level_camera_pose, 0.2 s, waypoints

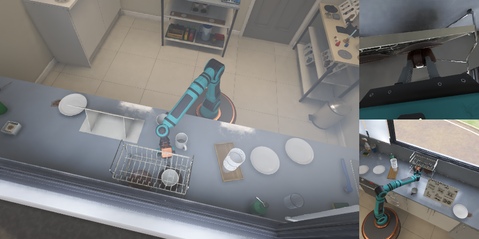R 5 1234 396, 17 35 -92, 98 0 18, 33. Base. Camera 1329, 5 86 51, 100 -6 0
R501809349517535408598500518033 B500500500

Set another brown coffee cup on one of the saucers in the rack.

R503809349518535408598501519033
